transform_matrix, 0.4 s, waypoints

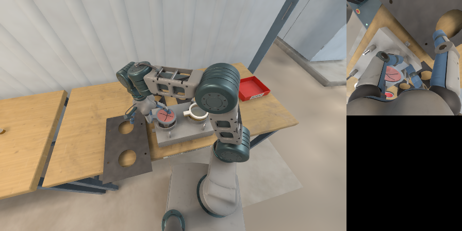R 351 335 156, 4 -10 -99, 93 37 0, 15, tips 0 -16 155, 98 0 155, 0 18 156, -98 0 156. Base. Head 7 55. Camera 11 173 686, 56 7 -82, 13 -99 0
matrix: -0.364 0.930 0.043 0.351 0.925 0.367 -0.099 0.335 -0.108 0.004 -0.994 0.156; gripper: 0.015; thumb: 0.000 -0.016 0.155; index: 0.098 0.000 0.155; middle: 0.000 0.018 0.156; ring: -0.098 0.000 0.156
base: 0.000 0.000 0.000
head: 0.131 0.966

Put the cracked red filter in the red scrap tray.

matrix: -0.364 0.930 0.044 0.340 0.925 0.367 -0.101 0.335 -0.111 0.004 -0.994 0.157; gripper: 0.000; thumb: 0.000 0.016 0.133; middle: 0.000 -0.030 0.112
base: 0.008 0.000 0.000
head: 0.129 0.965
